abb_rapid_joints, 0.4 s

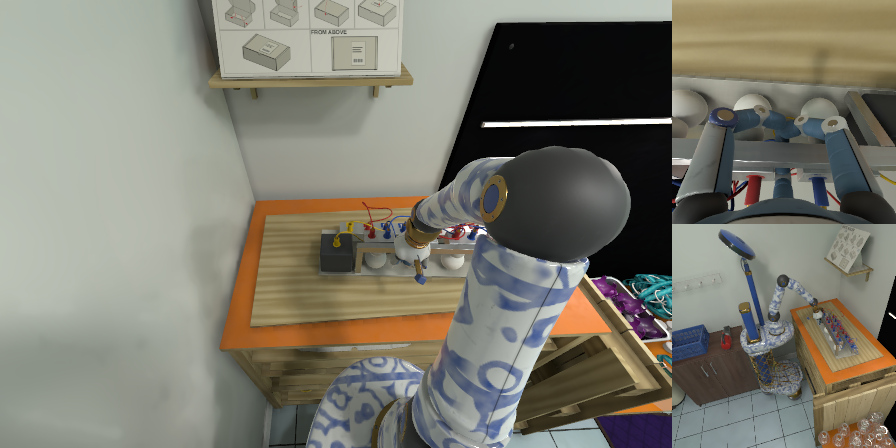R joints 21 16 12 126 -3 24 -68, 470 -69 968, 24 -1 -97, 49 86 11, 9, tips 0 -7 130, -6 6 129, -21 9 141. Torso joints 571. Base. Head -3 46. Camera 25 146 1597, 69 -4 -72, -5 -100 0
MoveAbsJ [21.4,15.9,11.7,126.4,-2.8,24.2,-67.9], vmax, fine, tool0;
g_MoveTo 9.3;
Set_thumb [0.0,-6.6,129.7];
Set_index [-6.0,6.1,128.8];
Set_middle [-20.6,9.5,141.4];
Set_torso [571.1];
Set_base [0.0,0.0,0.0];
Set_head [-3.0,45.8];

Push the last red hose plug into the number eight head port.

MoveAbsJ [23.5,12.8,12.8,130.8,-0.9,22.6,-70.3], vmax, fine, tool0;
g_MoveTo 24.3;
Set_thumb [0.0,11.2,113.2];
Set_index [-25.7,-8.0,100.9];
Set_middle [24.7,-14.3,90.3];
Set_head [-3.0,45.9];
